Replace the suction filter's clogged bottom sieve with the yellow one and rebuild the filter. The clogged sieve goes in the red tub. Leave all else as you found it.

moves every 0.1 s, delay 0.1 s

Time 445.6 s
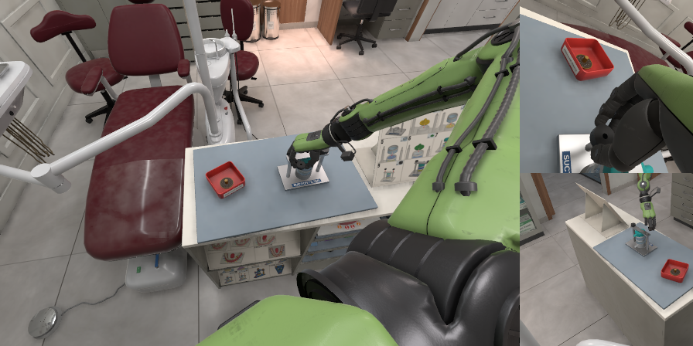C554 R533639365500600502405500530020t515529624i524564626m506565625r490543556e586534324

R485469521500494498500t500504499m500499499r500499502
R488475515500495498500i499497499r500499503
R494486508i499496499r500499503
R498495502t501507499m500498500
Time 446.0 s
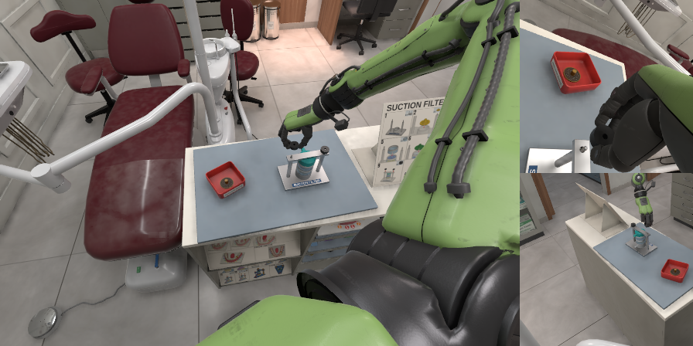C554 R528628372503600502403503523021t515528625i524564626m506565625r490542559e579526328

Rt501510497i499494498m500497499r500500499
Rt502511497i499493498m500496499
R500501500t501509498i499494499r500501498
R500506500t501508498m500497499r500501498e499506500
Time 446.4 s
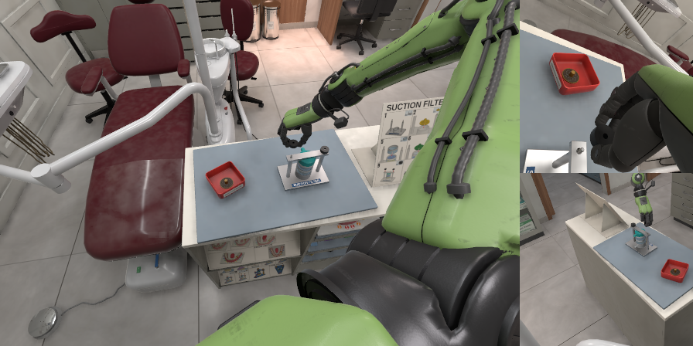C554 R528628372503600502403502523020t515529624i524564625m506565625r490542558e578526328

R500514500e499514500
R500521500t501507498i499495498e499520501
R499523500t501506499m500498500r500500501e499522501
R499521500t501505499i499496499m500499500r500499502e499521500
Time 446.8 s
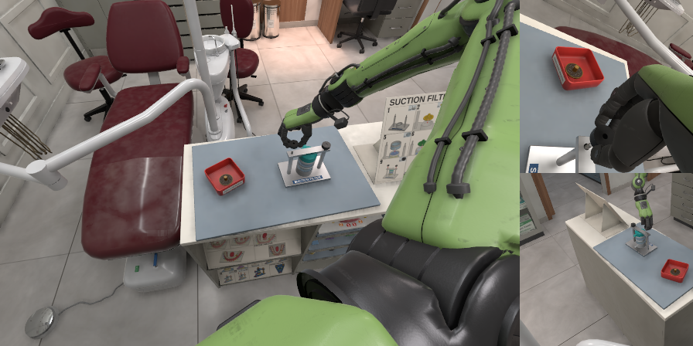C554 R528628372503600502403503523021t515529624i524564626m506565625r490543557e578525328

R499515501t501506499e499516500
Rt501508498i499495499m500498499
Rt501507499
Rt501506499i499496499
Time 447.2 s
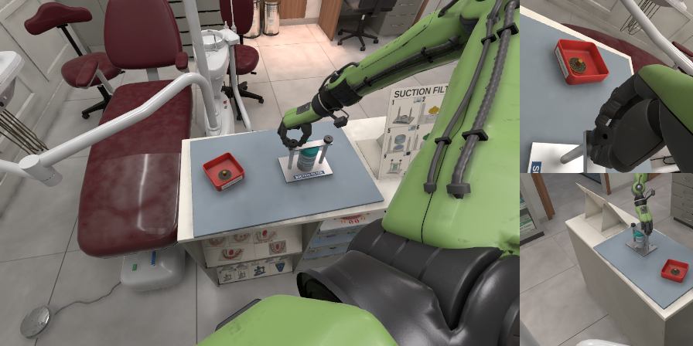C554 R528628372503600502403502523021t515529624i524564626m506565625r490542558e578526328

Rt501505499m500499500
Rr500500501
R500501499t500505499i500496499
R500502499t500504499r500499502
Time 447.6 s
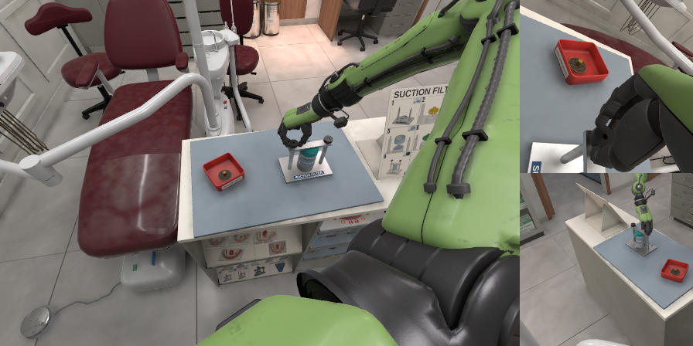C554 R528628372503600502403502523021t515528625i523564626m506565625r490542559e578526328

R500503500i500497499e499503500
R500503500t501503499m501499499r500499502e499504500
Rr500500502
Rt501505499
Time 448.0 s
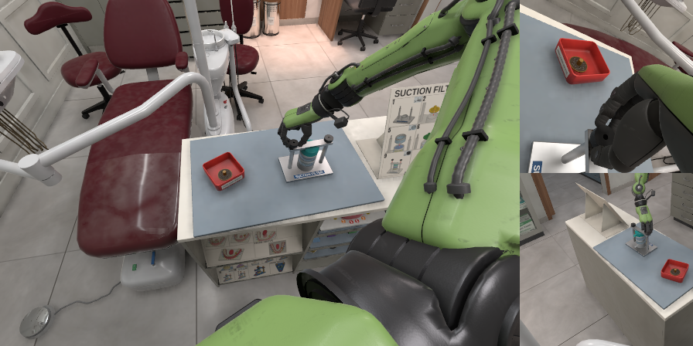C554 R528628372503600502403502523022t514528624i524564625m507565625r490541562e578526328

Rt502510498i499495499m500497499r500500499
Rt502514496i499493498m499495498r500501497
Rt502515496i499492498m499494498
Rt501507498i499496499m500498499r499500500
Rt500499500i500501500m501501500r500499502
Rt500497500i500502500m501502500
Rt500496500i500503500m500503500
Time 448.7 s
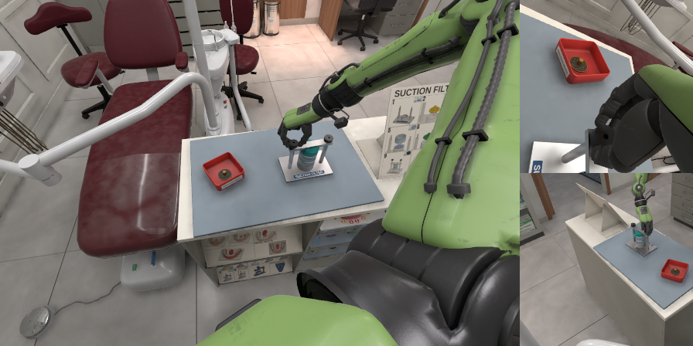C554 R528628372503600502403502523021t514528624i524564626m506565625r490541560e579526328

Rt500496500i500504500m500504500r500500501
Rt501495500i500507500m500507500r500500502
Ri500505500m500504500r500500503
Rr500499503
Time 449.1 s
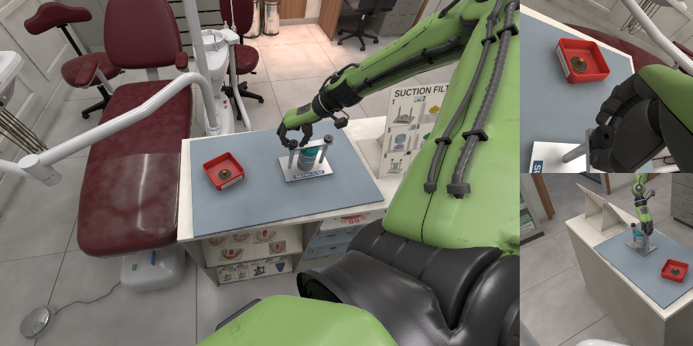C554 R528628372503600502403502523033t514523624i524571626m507571625r490541563e578526328

hold
Rr500500502
Rm500500501r500500501
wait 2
R499489501498489499500
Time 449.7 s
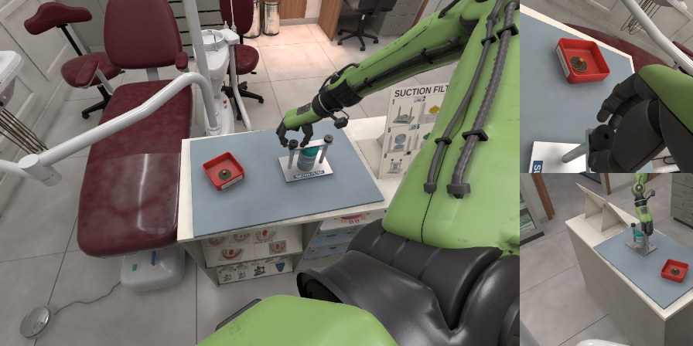C554 R528628372503600502403502523036t515521624i524572626m506572626r490540566e578526328

R499479501497476498500
R499481499500467497500
R500488498505462497500
R501493498506460497500
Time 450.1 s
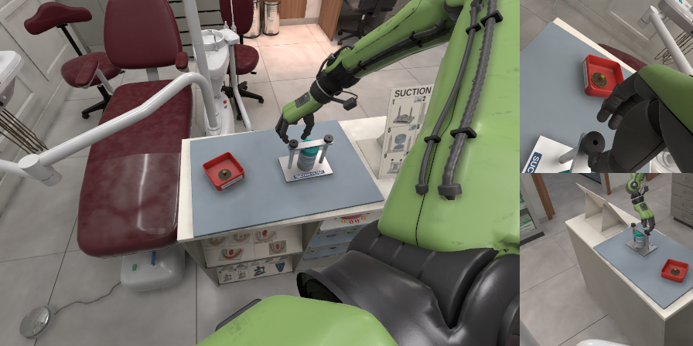C554 R528621372506600503401506485036t515521624i524572626m506572626r490540566e572522330

R501497499504461497500
R500500500501463497500
R500501500499465498500
R500501500497466501500
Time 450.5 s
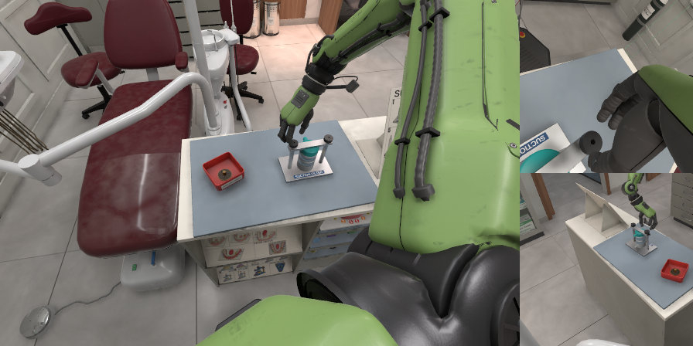C554 R529620372504599511431511429036t515521624i524572626m506572626r490540566e556522336

R501501501497466504500
R502502501498469507500
R502502501498474508500
R501501501499484506500
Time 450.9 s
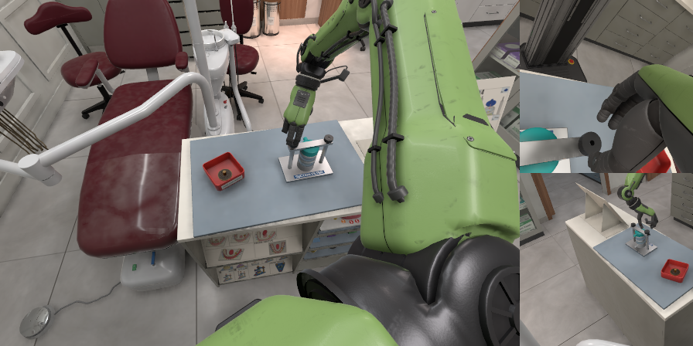C554 R529621372492599507466504406036t515521624i524572626m506572626r490540566e548526339

hold
hold
hold
R499502500
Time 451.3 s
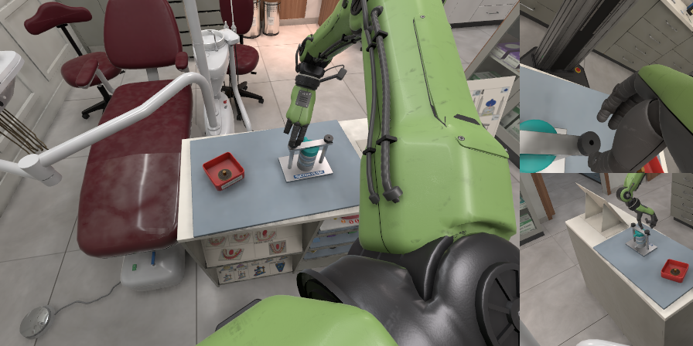C554 R529621372488599506475503403036t515521624i524572626m506572626r490540566e546528340

R499509500e500509500
R500515500e500516500
R500516500e500517500
R500511501e500512500
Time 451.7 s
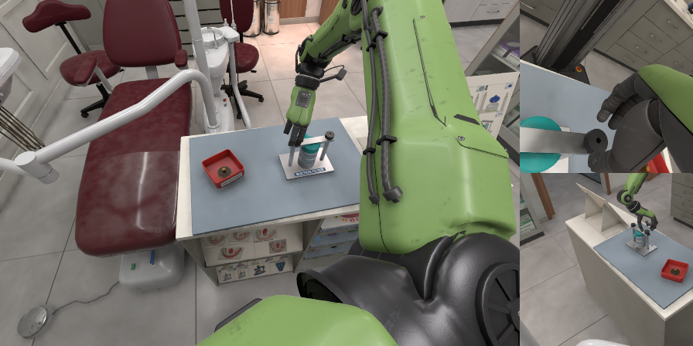C554 R529621372488599506475502403036t515521624i524572626m506572626r490540566e546528340

hold
hold
hold
hold
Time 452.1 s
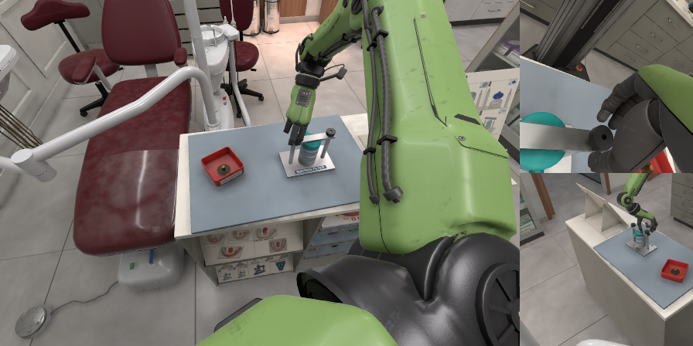C554 R529620372488599506475503403036t515521624i524572626m506572626r490540566e546528340

hold
R500501499t500505500i499494500m500494500
R501502499
R501502499501501500500i500494500m500494500
R501502499t500504500i500496500m500496500
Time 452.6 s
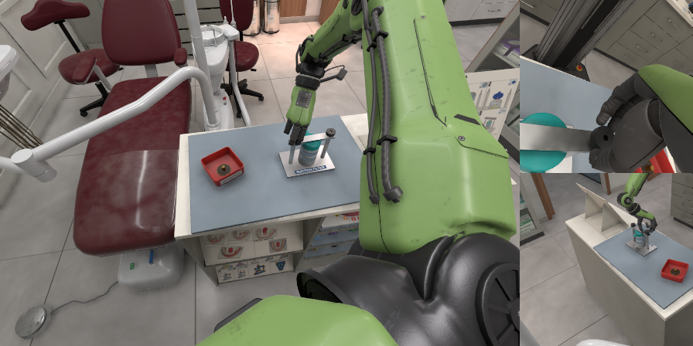C554 R529621372488599506474503403027t515525624i523567626m506567626r490540566e546528340

R501501499500501500500t500504500
R500500500500501499500t501505499i500496499m500496498
R500500500500502499500t502518495i499491497m499490496r500500498
R500500499500504499500t503526491i498487496m499487494r500500497
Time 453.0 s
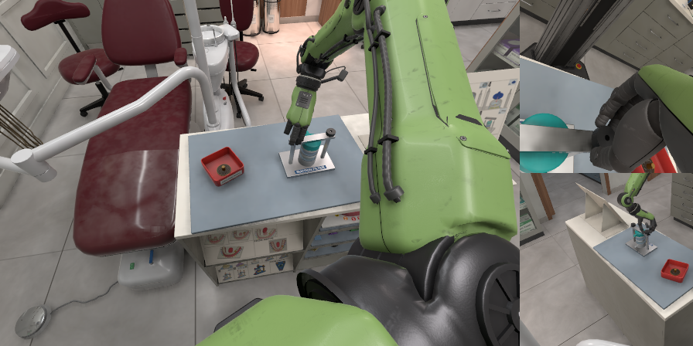C554 R529621372489599506472503404022t515527624i524564625m506565626r490540566e547528340

R499500499501512495500t502521493i498490497m499489496
R498500499501522492500m500489496r500500497
R498499499502529493500t502517495i499492498m500490497r500500497
R498499499503533495500t502515496i499494498m500491497
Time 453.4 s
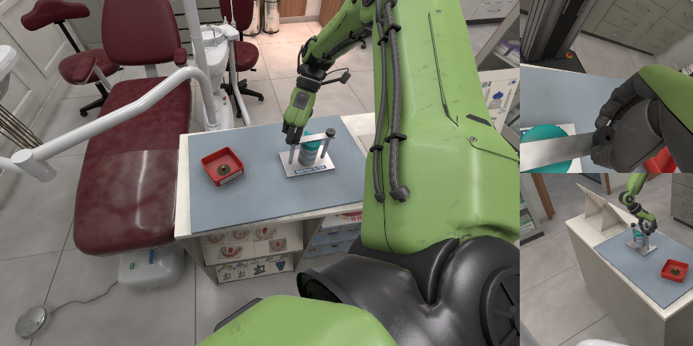C554 R529621372500600510446508417019t515528624i523562625m506564625r490540561e551524338

R499500500503534498500t502512497i499495499m500493498r500500497
R500500500502533501500t501510497i499497499m500494498
R500500501500535502500t501507498i500498499m500495499r500501497
R500500502497537502500t501506499m500496499
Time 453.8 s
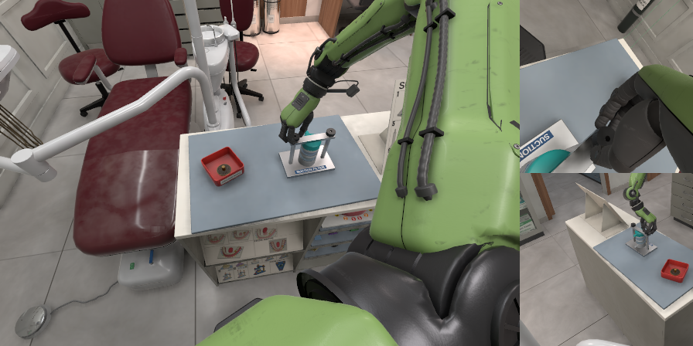C554 R529621372506599510411510455020t515528624i524562625m506565625r490540558e564521333

R501500503493539502500m500495498r500501499
R501500503491538503500t501510498i499495499m500492498r500502499
R501500503490534503500t501511497m500491497
R502501503490528502500
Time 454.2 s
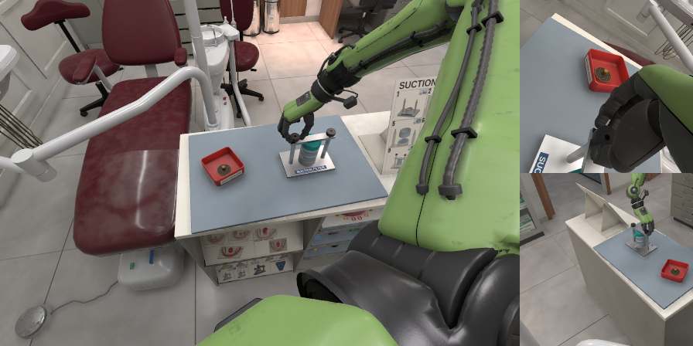C554 R529621372504600494400504508020t515529624i524563625m507565626r490543557e574523329

R502501503494516501500t501509498m499493498
Rt501506498i499496499r500500499
R501501501500501500500t500505499i499497499m499494498
Rt500504499m500495498r499500500
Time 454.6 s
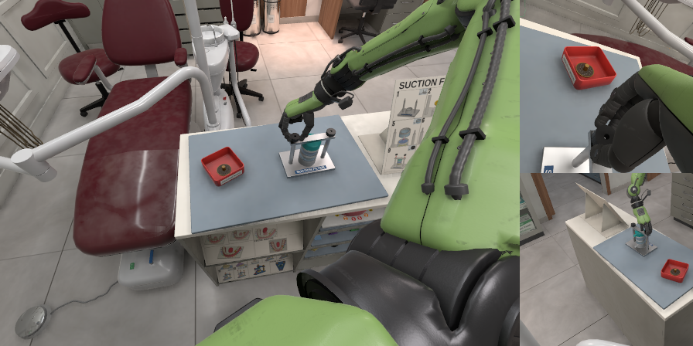C554 R529621372501599488403504522020t516529624i524563626m506565626r490543556e576524329

Rm500494498r500500501
Rm500495499
Rt500502500i500499500m500498500r501500500
R502500501501497499500t500499500i500501500m500501500r500500499
R502500500505486499500t500498500i500502500m500502500
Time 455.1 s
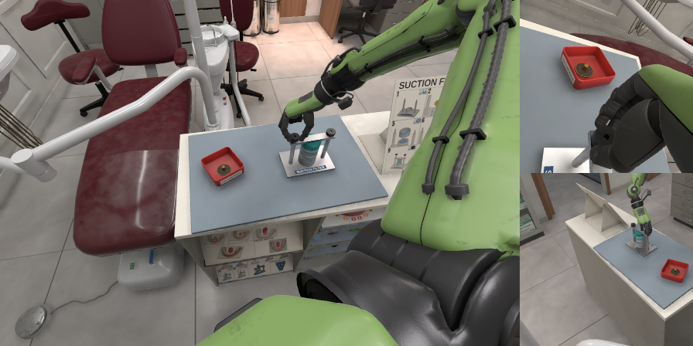C554 R528621372501599488403503522021t515528624i524563626m506566626r490543556e576524328

R501500498510473498500t500496500i500503500m500503500
R500499497511464497500t500495500i500503500m500504500
R500499497510460497500i500507499m500505499r500498504
R500499498508461498500i500505500m500504499r500499505
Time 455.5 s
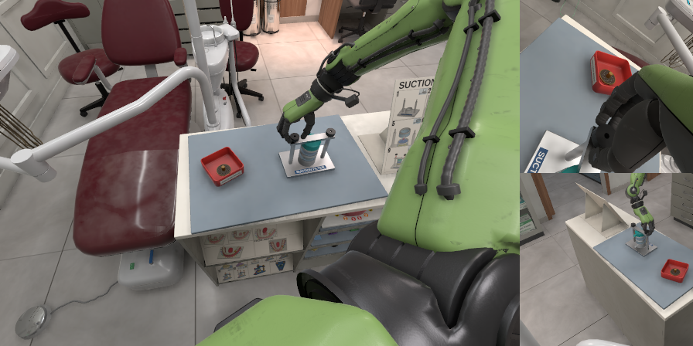C554 R529621372506600503402506481030t516524624i524568626m506570626r490543556e571522330

R500499499504463498500t499498500m500502500r500500507
R501500500501466498500r500499506
R500501501499468498500m500499500r500499505
R501501500498468500500
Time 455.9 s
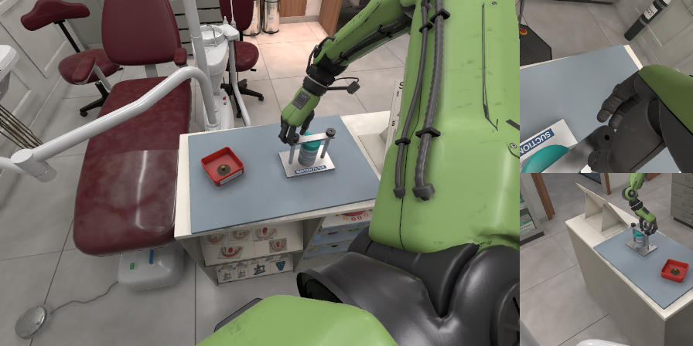C554 R529621372504599512427510433036t515522624i524572626m506573626r490541564e560522335

R501501500497467503500
R502501500498469507500
R502501501499473509500
R501501501500484506500
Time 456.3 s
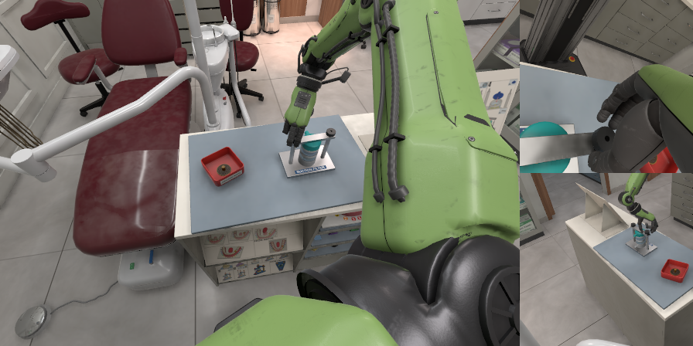C554 R529621372489599507470503405036t515522624i524572626m506572625r490541565e548527339

R500501500500494502500
hold
hold
hold
hold
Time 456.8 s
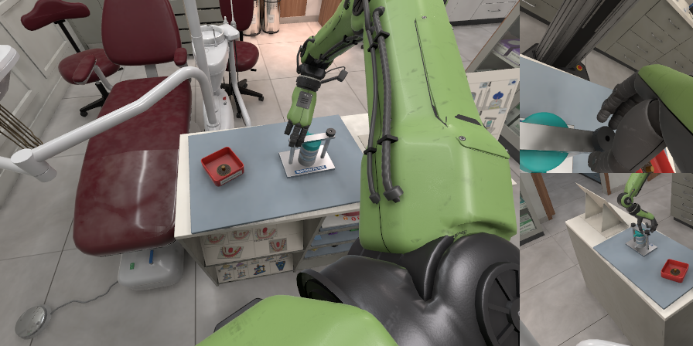C554 R529622372487599506475503403036t515522624i524572626m506572625r490541565e547528340

R500500500
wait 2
R500500500t500505500i500494500m500495500
R500500500500501500500
Ri500493500m500495500
R500500500500501500500t500504500m500495500
R500500500500501499500t500501500m500499500
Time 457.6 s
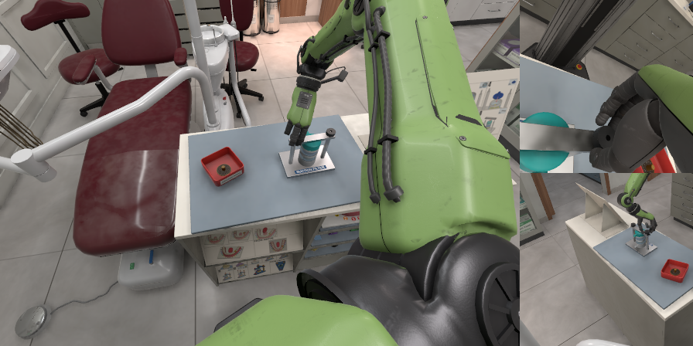C554 R529622372487599506474503403025t515526624i524565626m506567625r490541565e547528340

R500500500500501499500t501512497i499493498m500494498r500500499
R499500500500502499500t503526491i498486495m499488494r500500497
R499500500500504498500t503526490m499487494
R499499499501512495500t502524492r500500497
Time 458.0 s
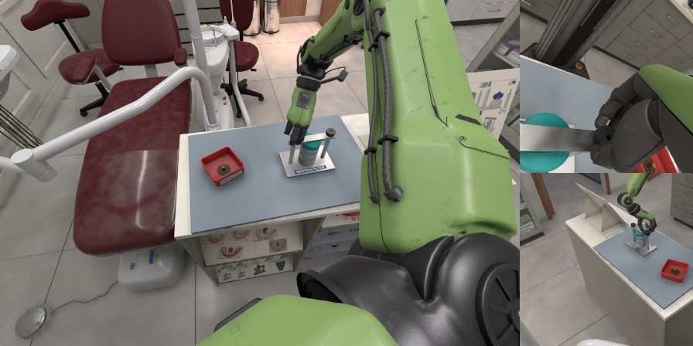C554 R529622372489599507471503404018t515530624i524561625m506565625r490541564e547528339

R498499499502522492500t502521493m500488496r500500497
R498499499502529493500t501520493i498490497m500489496
R498499499503533495500t501517495i498492498m500491498r500500497
R499499500503534499500t501514496i498494498m500493498r500501497
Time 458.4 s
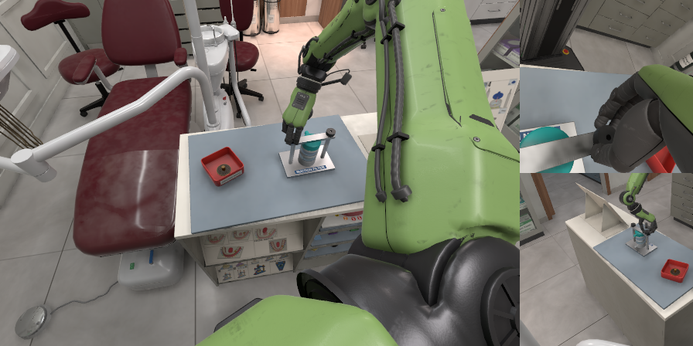C554 R529622372501599510446509416018t515530624i524561625m506565624r490541561e551525338

R500499500502534501500t501511497i499495499m500494499
R500499501500535502500t501508498i499496499m500496499r500501498
R500500502497537502500t501505499i500497499m500497499r500501498
R500500503494538502500t501503499i500498499r500501499
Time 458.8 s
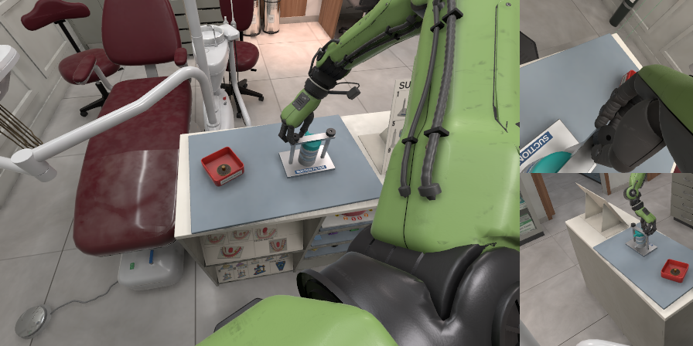C554 R529622372506599510411510455019t515530624i524562625m506565625r490542557e565521333

R501500504491538502500t500502499m500497499r500500501
R501500504489535503500r500499503
R501500503490528503500t500505499i499496499m499494499r500499502
R502500503494516502500t501511497i498494498m499492497
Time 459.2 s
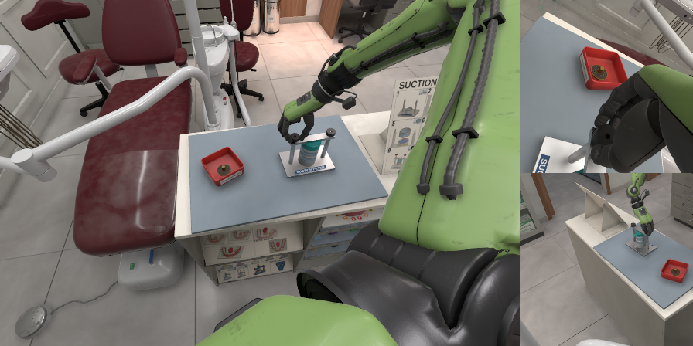C554 R529622372504600493400504508020t515529624i524563625m507566625r490542558e574523329

Rt502517495i498490497m499489496r500501499
Rr500501498
Rt501514496i499491497
Rt501510497i499494498m500493498
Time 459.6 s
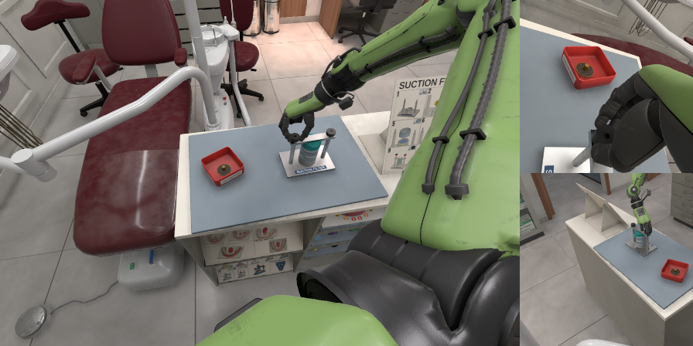C554 R529621372501599488403503522018t515531624i524562625m506566625r490543557e576524328

Rt500503499i499498499m500497499r500500501
R501500501501497499500t500499500i500501500m500501500
R501499500506486498500t500498500i500502500m500502500
R501499499510474498500t500497500i500503500m500503500
R501499498511465497500t499496500i499503500m500504500
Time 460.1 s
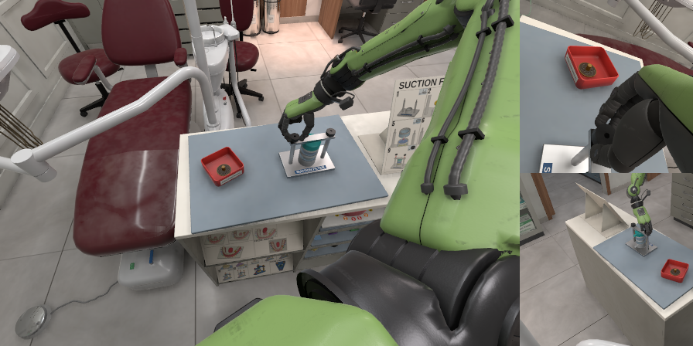C554 R529622372503600494400504509023t516529624i524566626m506568626r490543558e574523329

R500499498510460497500t499495500i499506499m500505499r500498504
R500499498507460498500t500495500i499506499r500498506
R500499499504463498500i500504500m500501500r500498506
R500500500501465498500i500501501
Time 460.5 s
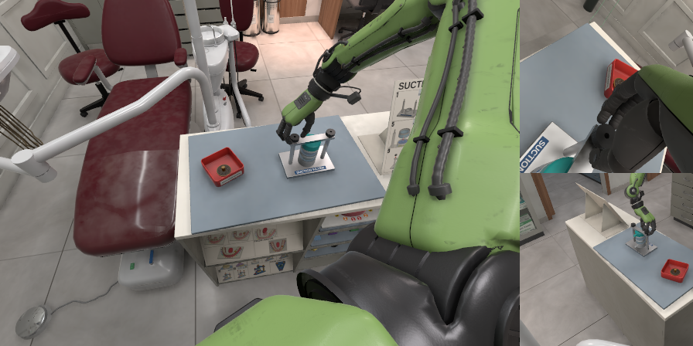C554 R529621372505599510412510454034t515523624i523572625m506573625r490541563e563522333

R500501500498467498500t500499501r500500502
R500502500497468500500i500499500m500499500
R501502501497468504500r500500501
R502501501498469507500r500500501
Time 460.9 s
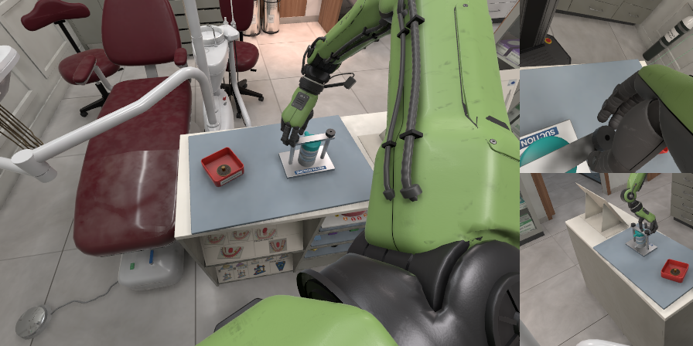C554 R529622372500599510446509416035t515522625i523572626m506572625r490540565e550525338

R502501501499473509500
R501501501500484506500
R500501500500495502500
hold
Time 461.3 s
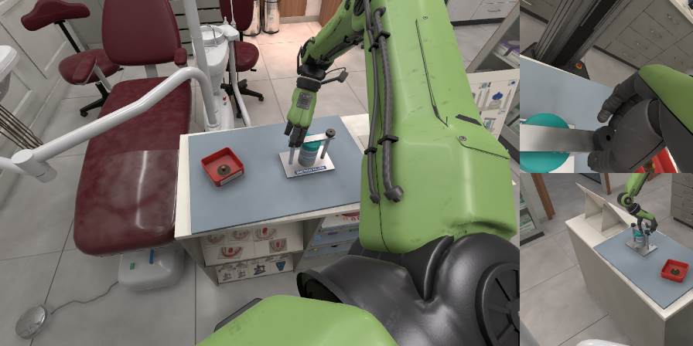C554 R529622372487599507474503403035t515522625i523572625m506572625r490540566e547528340

R499500500500500500500
hold
R500502500e500503500
R500504500e501505500
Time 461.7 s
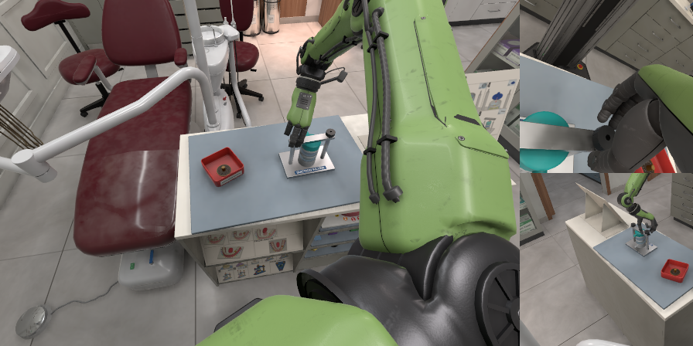C554 R529622372487599507475503403035t515522625i523572625m506572625r490540566e547528340

hold
R500500500
hold
hold
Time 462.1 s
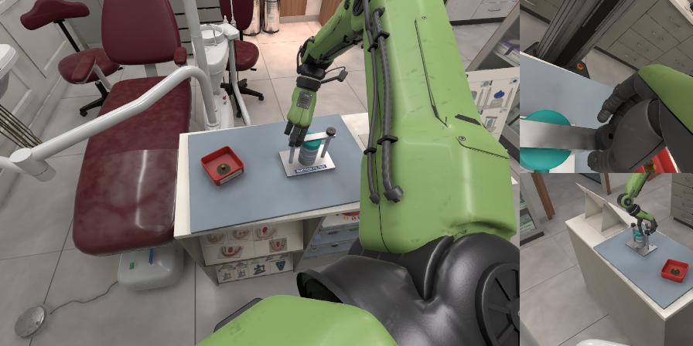C554 R529622372487599507474503403035t515522625i523572625m506572625r490540566e547528340

R499498500499500499500
R497496501
hold
hold
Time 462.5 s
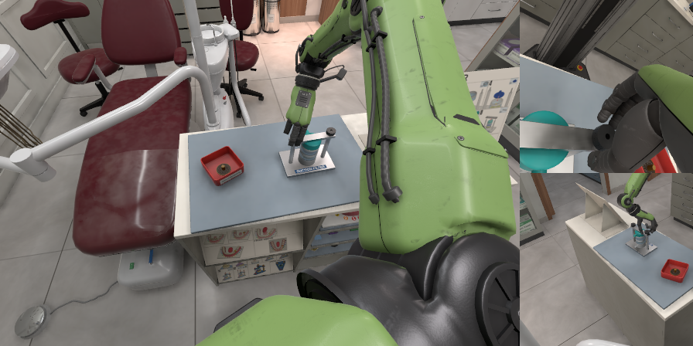C554 R529621372488599506475503403035t515522625i523572625m506572625r490540566e546528340

R500499500
hold
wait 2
Rt500506500i500495500m500495500
hold
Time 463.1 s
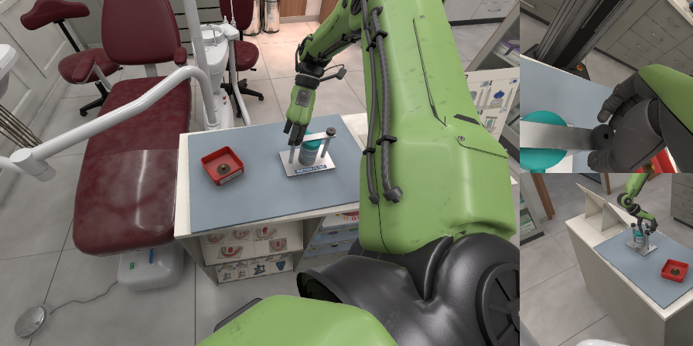C554 R529621372488599506475503403035t515522625i523572625m506572625r490540566e546528340

R500500500500501499500t500506500i500495500m500495500
Rt500501500i500499500m500499500
R499500500500501499500t501513496i499494498m500494498r500500499
Rt502527490i499487496m500488495r500500497
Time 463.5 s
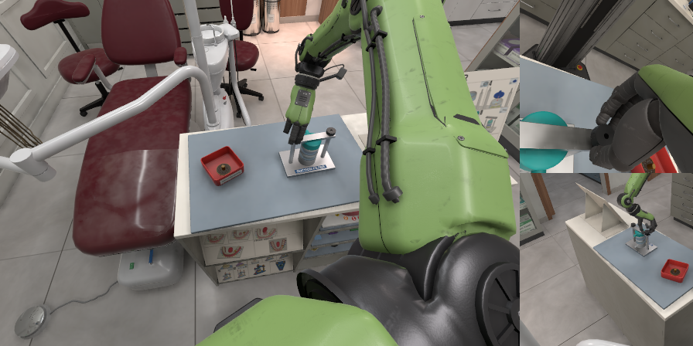C554 R529621372489599506473503404022t516529624i523566625m506566625r490540566e546528340

R500500499500501500500t504536484i498482494m499482493
R500500499500504499500m499483493r500500497
R499499499501513495500t503533485i498485495m499484493r500500497
R498499498502522492500t503529488i498487496m500486494
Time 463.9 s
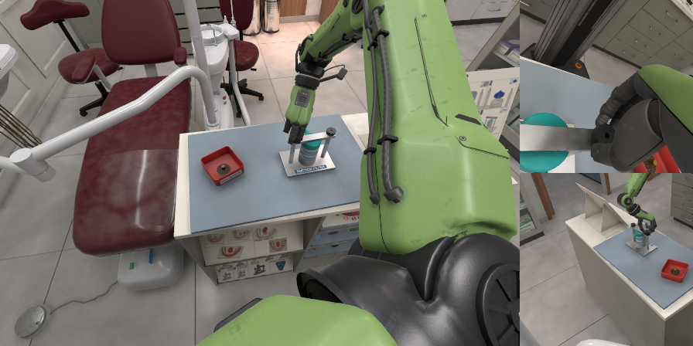C554 R529621372494600507464505407018t516531624i524563624m506565625r490540562e547527339

R498499498503529493500t502525491i498490497m500489496r500500497
R498499499503532496500t501520493i498493498m500491497r500501497
R499499499503533499500t501515495i499495499m499494498
R499500500502534501500t501511497i500497499m499496499r500501497
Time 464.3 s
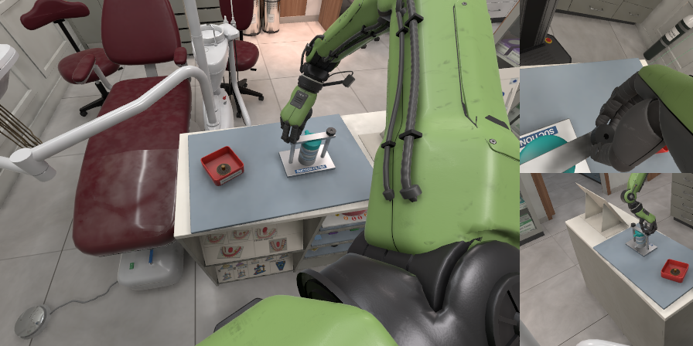C554 R529621372505599511427511433019t515530624i523563625m506565624r490541558e557522335

R499500500500535502500t501508498i500499500m500497500
R499499501497537502500m500498500r500501498
R500500502493539502500t501511497i499498499m500496499
R500500502490538503500i499497499r500501499
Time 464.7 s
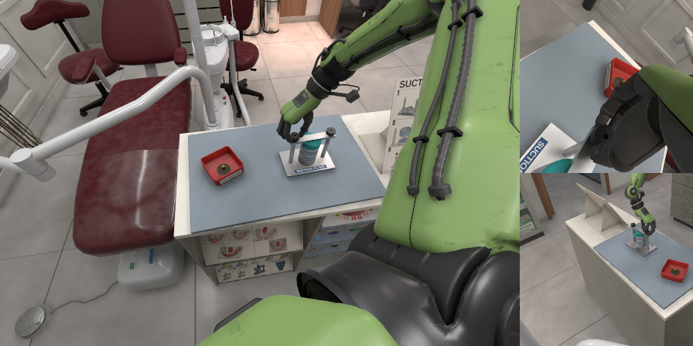C554 R528621372507600503402507482020t515530624i524564625m506565625r490542556e569521331

R500500502489534503500t501512497i499496499
R500500502490528503500t501516495i499494498m500493497
R500500502494516502500t502518494i499493498m500492497
hold
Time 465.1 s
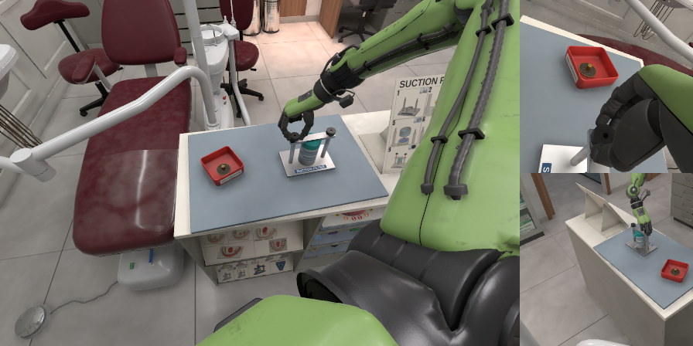C554 R528621372501599488402503521020t515530624i523564625m506565624r490543555e575523329

Ri499493498
Rt501519494i499492498
Rt501515495i499494498m500494498
Rt500505499i500498500m500498500
R499500500501498499500t500499500i500501500m500501500
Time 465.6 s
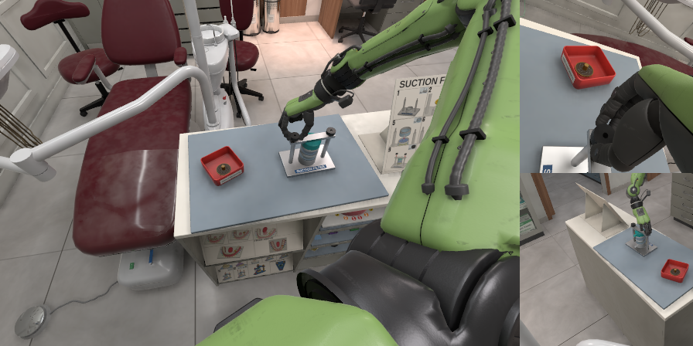C554 R528621372501599488403503522020t516530624i523564625m506565624r490543555e576523328

R499499499505487498500t500498500i500502500m500502500
R499499498509474497500t500497500i500504500m500504500
R499499497511465497500t500496500i500504500m500504500
R500499498510460498500t499494500i500504500m500504500r500498505
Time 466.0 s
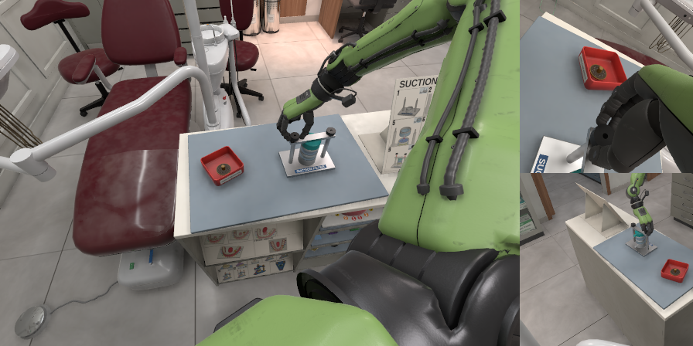C554 R528620372506600498400506496026t516527624i523567625m506568625r490543555e573522329

R500499498507460498500i500503500r500497506
R500499499504463498500t499497500i500502500m500502501r500497507
R500500500501465498500i500502500r500500506
R500500500498467499500
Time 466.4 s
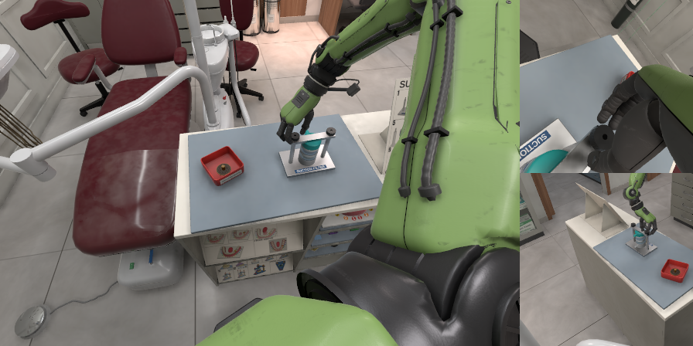C554 R529620372505599511419511442035t515522624i523571625m506572625r490539562e562521333

R500501500497468501500r500501503
R501501501497468503500
R502501501497469507500
R501501501498473508500
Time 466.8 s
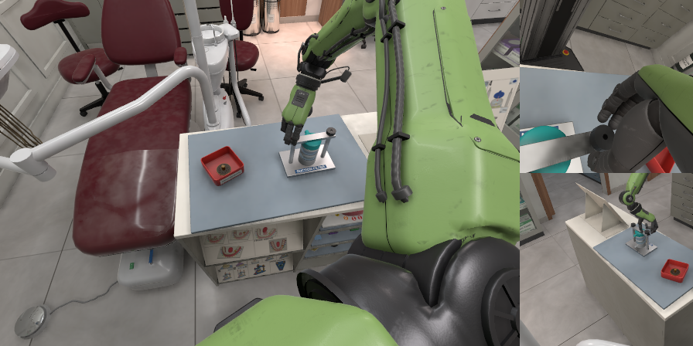C554 R529620372494600507462505408036t515521624i523572625m506572625r490541566e548526339

R501501501499485506500
R500501500500495502500
hold
hold
